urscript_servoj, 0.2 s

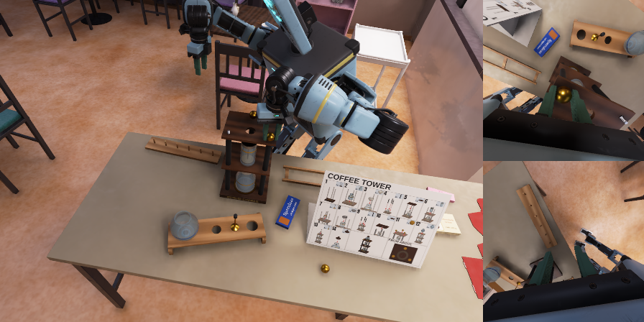R joints 146 42 -91 103 -63 104 -61, 446 -199 389, -1 -1 -100, -82 -58 1, 42. L joints 153 54 -100 117 117 -98 126, 407 247 358, 2 0 -100, 89 -45 2, 28. Torso joints 410. Base. Camera 881 766 993, -38 -55 -74, -85 52 5
servoj([2.5520, 0.7350, -1.5889, 1.8049, -1.1035, 1.8075, -1.0656]) # right
rq_move(158) # right
servoj([2.6678, 0.9415, -1.7473, 2.0366, 2.0408, -1.7044, 2.1988]) # left
rq_move(190) # left
set_torso([0.410])
set_base([0.000, 0.000, 0.0000])

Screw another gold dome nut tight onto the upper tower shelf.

servoj([2.5484, 0.7361, -1.5909, 1.8062, -1.1055, 1.8048, -1.0666]) # right
servoj([2.6245, 0.9412, -1.7012, 2.0363, 2.0258, -1.7277, 1.8008]) # left
rq_move(213) # left
set_torso([0.411])
set_base([0.000, 0.000, 0.0001])
